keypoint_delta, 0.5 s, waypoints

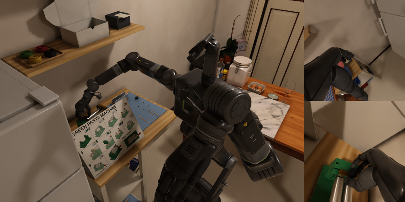R -451 948 1076, -1 100 1, -73 0 -68, 25, tips 22 26 124, 21 68 126, -1 63 125, -10 41 62, -22 41 56. L 56 468 295, 0 100 0, 77 0 63, 96, tips 15 12 123, 21 -106 124, 4 -106 125, -13 -107 122, -28 -104 102. Base. Camera 1090, -1 61 79, 100 2 0

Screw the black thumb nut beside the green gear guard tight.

R500499500492500493507499506t487508499i509488499m513501499r500500499l500500500 L501500500498500500498500500 B500500500
